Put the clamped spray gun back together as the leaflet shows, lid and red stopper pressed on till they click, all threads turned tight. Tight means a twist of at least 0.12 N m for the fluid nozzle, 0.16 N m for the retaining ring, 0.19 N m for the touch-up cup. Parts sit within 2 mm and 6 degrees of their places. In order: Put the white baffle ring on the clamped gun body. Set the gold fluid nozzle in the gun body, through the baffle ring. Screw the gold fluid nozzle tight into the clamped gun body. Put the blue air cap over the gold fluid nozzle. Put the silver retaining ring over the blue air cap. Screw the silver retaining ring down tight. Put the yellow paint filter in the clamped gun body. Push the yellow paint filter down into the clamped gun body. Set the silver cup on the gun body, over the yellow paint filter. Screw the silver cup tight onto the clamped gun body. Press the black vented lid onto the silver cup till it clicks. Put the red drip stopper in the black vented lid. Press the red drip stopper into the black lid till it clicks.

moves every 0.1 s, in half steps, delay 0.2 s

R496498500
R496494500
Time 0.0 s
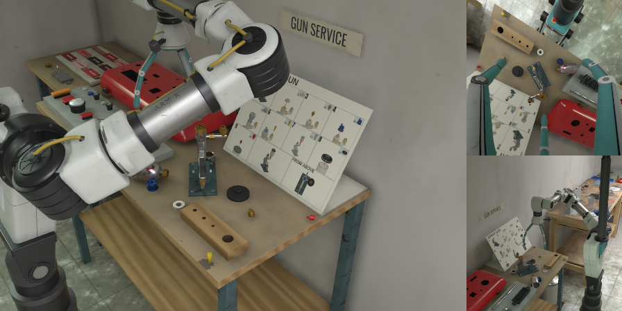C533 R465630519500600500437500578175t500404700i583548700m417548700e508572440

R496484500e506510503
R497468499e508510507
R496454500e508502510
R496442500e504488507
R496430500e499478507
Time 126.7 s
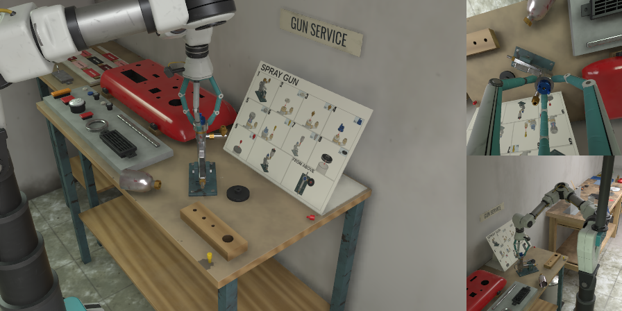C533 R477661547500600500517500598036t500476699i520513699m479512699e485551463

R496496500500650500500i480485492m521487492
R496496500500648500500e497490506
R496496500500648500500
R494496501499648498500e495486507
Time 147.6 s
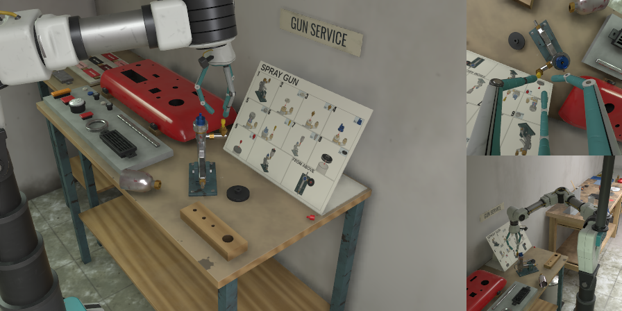C533 R492653553501600500453500588036t500476700i521512699m479512699e487560463

R497516499
R496516500
R496520500
R496520500
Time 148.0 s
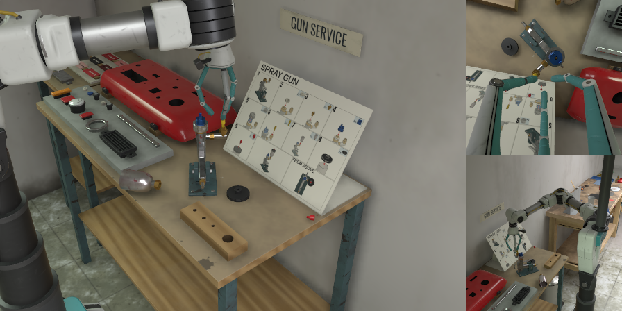C533 R491656554500600500466500594035t500477699i521512699m479512699e486562465

R497522499t500497501
R497526499t500496501
R497528499t500495502
R497526499t500495502
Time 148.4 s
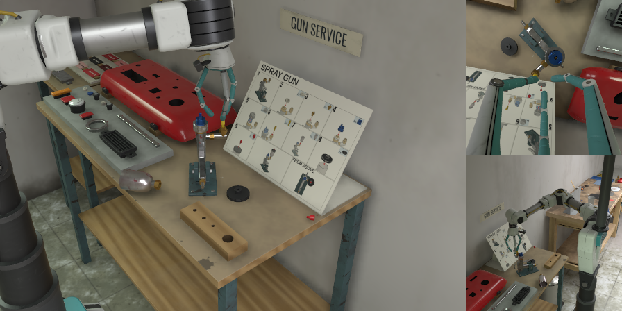C533 R491657554501600499466501594034t500479698i521512699m479512699e486563465

hold
R495510498t500496502
R495504498
R495492498t500495503
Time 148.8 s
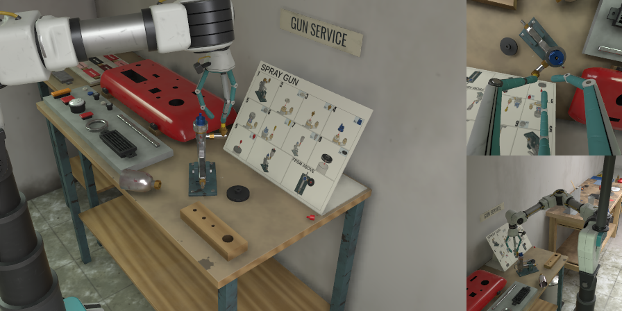C533 R491659554501600499466501594035t500477698i521512699m479512699e486564466

R496484497
R496484497
Rt500499500
Rt500503498
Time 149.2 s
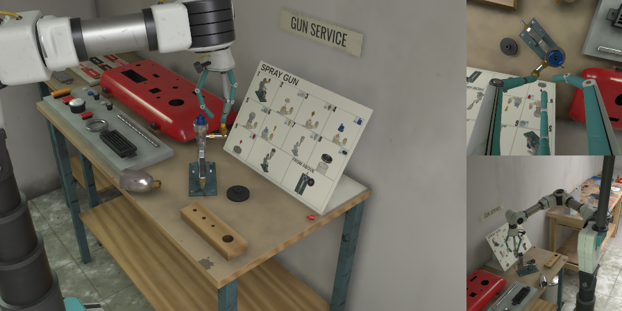C533 R491658554500600499466501594037t500473701i521512699m479512699e486563465

hold
R496496500
Rt500501500
R496480500t500494500i506503500m494503500
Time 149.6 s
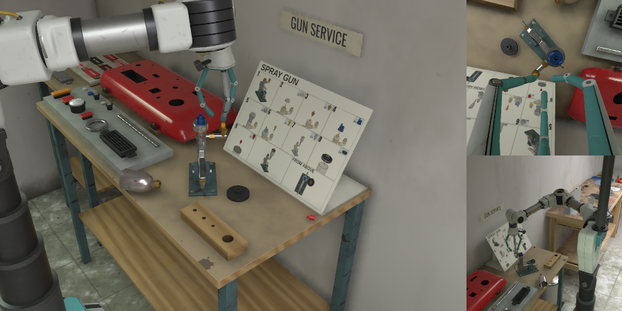C533 R491657554500600500466500594036t500475699i521512699m479512699e487563465

R495452498t500489500i510506500m489506500e499476494
R479422491501498497500t500484500i514508500m486508500e498454480
R452400476500496496500t500484500i515509500m485509500
R416414460497486490500t500489500
R384458443492468482500
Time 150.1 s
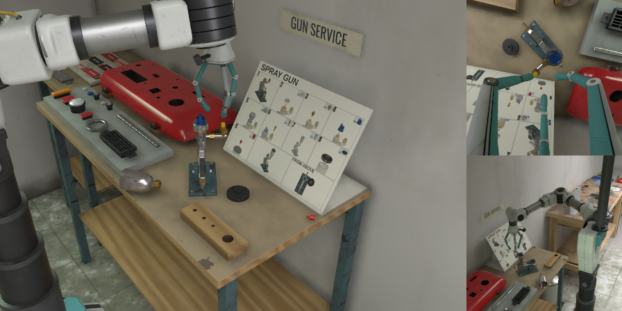C533 R491651554500600500465500594059t500464699i531518699m469518699e486559464

R364512436485452472500e496476500
R359554434479438466500e491490537
R358578437473430460500
R359588436468426458500
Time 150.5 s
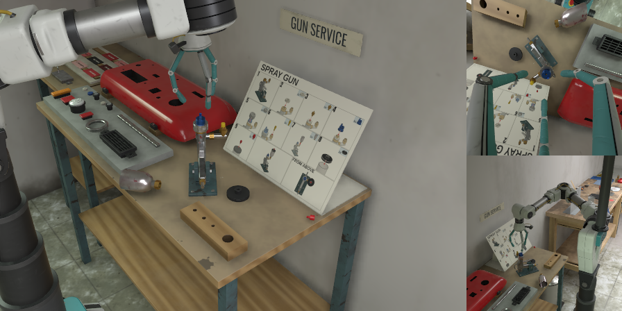C533 R476642546509600498453506588082t500453699i541524699m459524699e486552459

R362592437463426461500
R364596436459430463500
R371600441459438468500
R380602445464448472500
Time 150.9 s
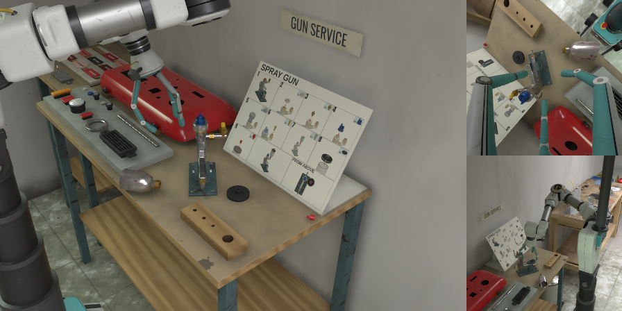C533 R455656535534593490427533560082t500453699i541524699m459524699e482553476

R401596454473462481500e423580629
R431582467483478489500
R462560480
R483534489497498499500
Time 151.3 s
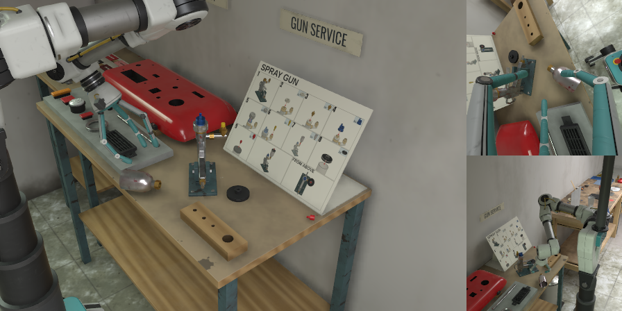C533 R437672525553583485421555527082t500453699i541524699m459524699e470565502

hold
hold
hold
hold
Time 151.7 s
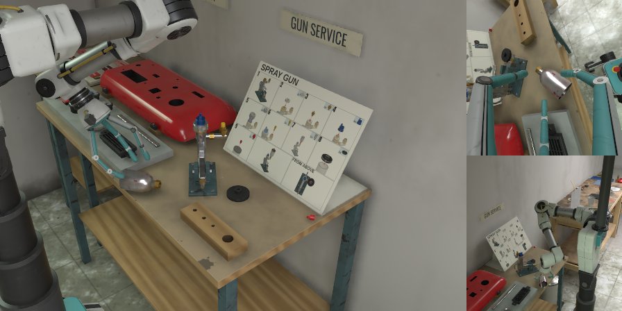C533 R433679522556582485421558521082t500453699i541524699m459524699e465571508

Rt500516500i501501500m499501500
Rt500518499
Rt500524495
Rt500524494
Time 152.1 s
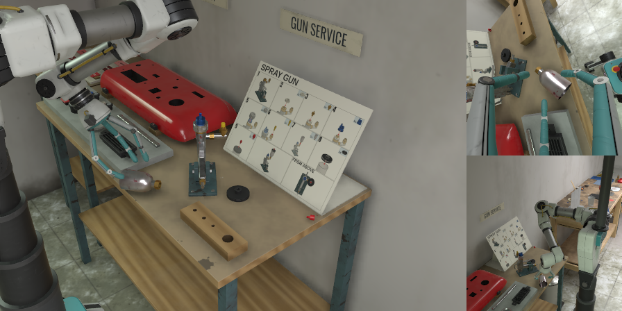C533 R432679522555582485421558521077t500462700i542524699m458524699e465571508

Rt500523493
Rt500522491
Rt500522490
Rt500521489
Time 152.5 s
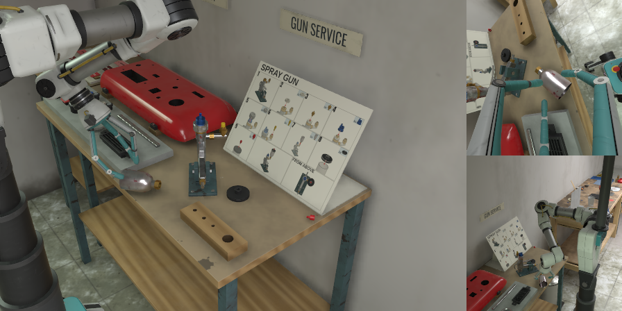C533 R432679522555582485421558522057t500493692i542524699m458525699e465571508

Rt500520487
Rt500518487
Rt500515489
Rt500513492
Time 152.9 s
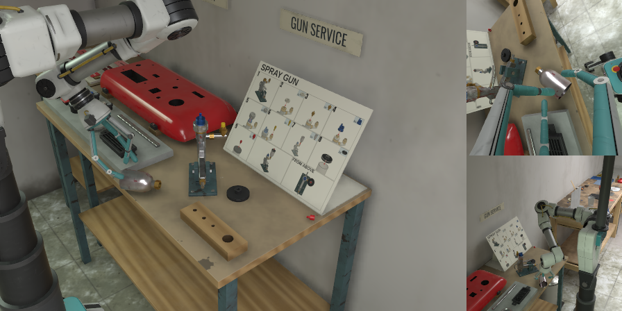C533 R432679522555582485421558522067t500522676i542524699m458525699e465571508

Rt500512493
Rt500511493
R496508500t500511492
R496524500t500511492
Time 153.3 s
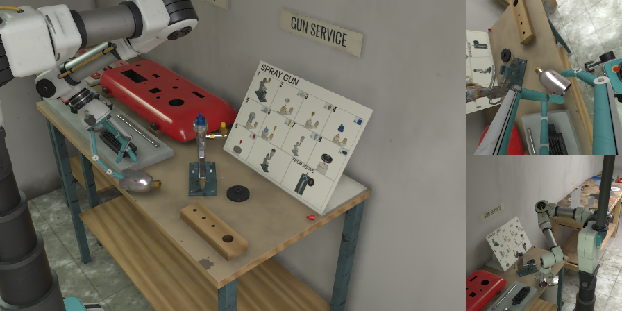C533 R432679522555582485421558522079t500540664i542524699m458525699e465571508

R496540500t500508494
R496548500
R496544500
R497538499
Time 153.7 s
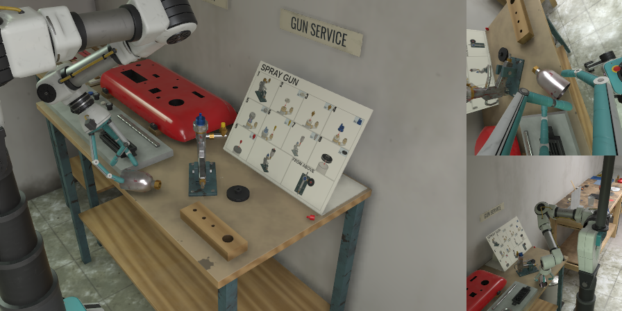C533 R432683522555582484421558521087t500553655i542524699m458525699e465574508

R497526499
hold
hold
hold
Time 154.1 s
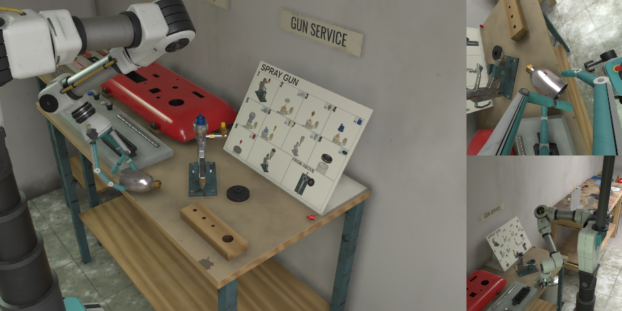C533 R432690522556582484421558522087t500553654i542524699m458525699e464579509

hold
Ri491495500m509494500
hold
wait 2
Ri498499500m502500500
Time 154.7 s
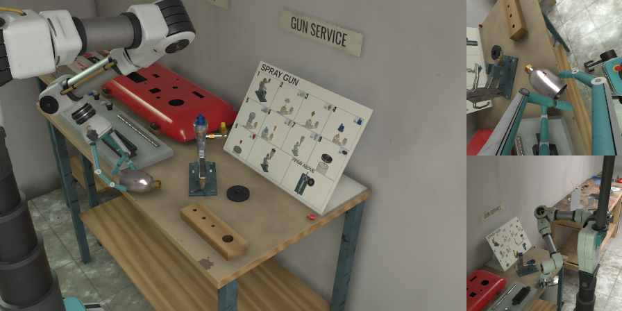C533 R432690522555582485421558522077t500553654i535521699m465520699e464579509

Ri497498501m503500500
Ri496497501m504499500
Rm505499500
Ri495498500
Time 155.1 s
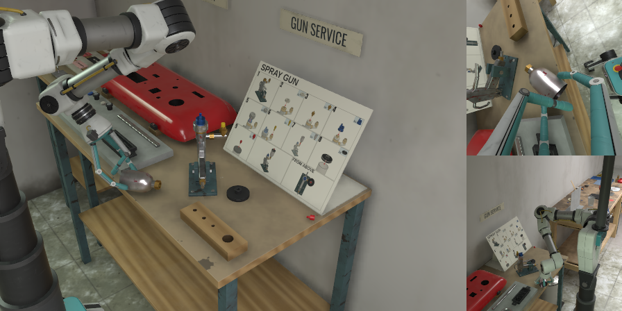C533 R432690522555582485421558522075t500553654i534519700m466519700e464579509

Ri495499499m505498500
Ri494501497m505498499
Ri494502496
hold
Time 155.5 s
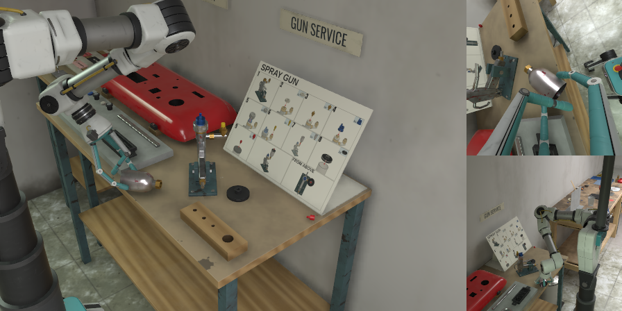C533 R432690522555582485421558522073t500553654i533518701m467519700e464579509

hold
R514474504503502505500
R532446505508502514500
R560416506516504530500
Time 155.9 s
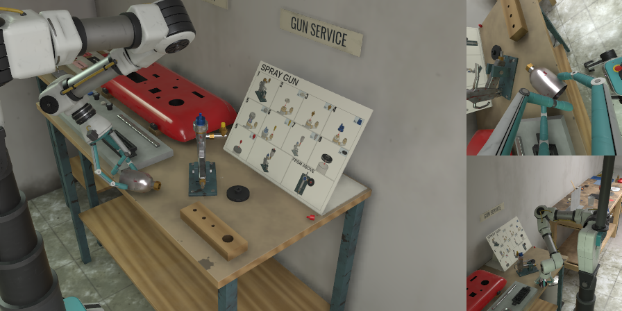C533 R432690522555582485421558522074t500553654i533520698m467518700e464579509

R577398503525504546500e612368310
R587392504532506558500e607374256
R586394503535508563500e586396222
R585398505538508568500e555432207
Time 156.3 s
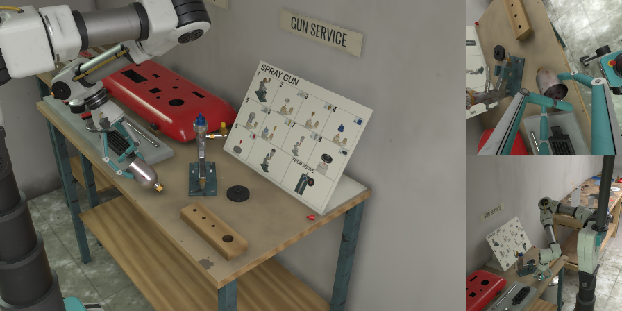C533 R439680523544589489415545527074t500553654i533521697m467518700e476567493

R592396506538510577500e521458212
R601394508539510583500e497496234
R607390512540510590500e485546282
R610390512540510592500e483566345
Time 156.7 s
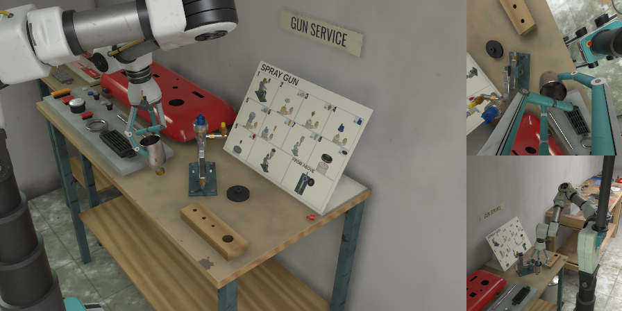C533 R452665525507600506407504536074t500553654i533521697m467518700e487552449

R610390512535510593500
R608392518533506589500
R608396530528504580500
R609408547524502564500e519534581
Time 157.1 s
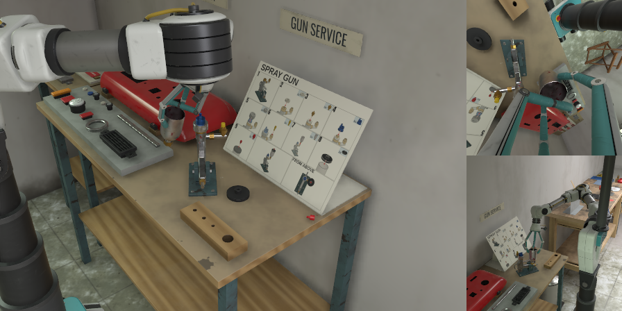C533 R467647527460588527420452537074t500553654i533521697m467518700e485560420

R608430568516500541500e524532617
R602462581e518534632
R585514579
R562556562
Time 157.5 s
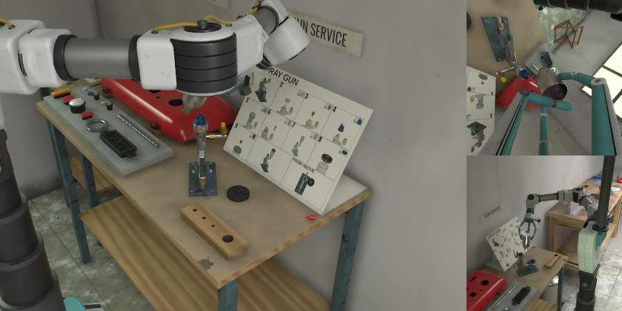C533 R484631534432562539446421530073t500553654i532520697m467518700e488566429

R535574538
R514566517
R502540504
R497518499500502500500
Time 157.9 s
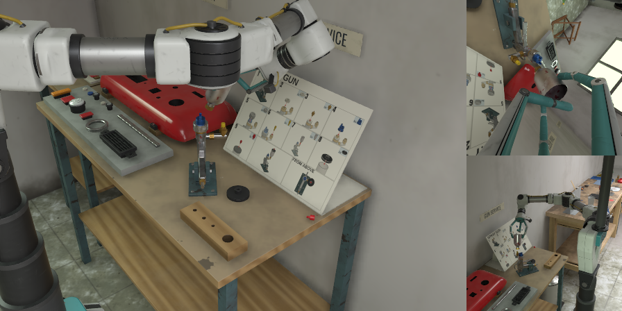C533 R496636546429559539448419528073t500553654i532520697m467518700e489573448

hold
R497500499
hold
R496498500499500498500
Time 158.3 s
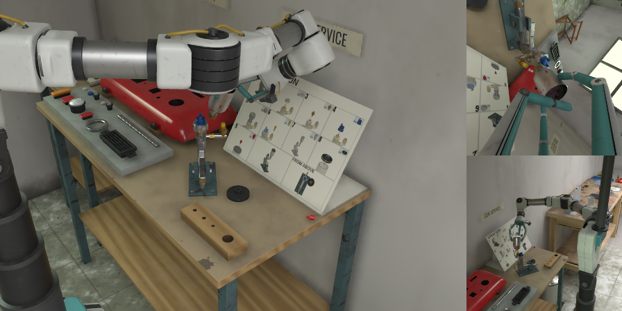C533 R497641546429559539449419529073t500553654i532520697m467518700e489576450

R496494500497500490500
R496490500492500482500
R495486498490500474500e502462478
R493484499488500470500e501456481
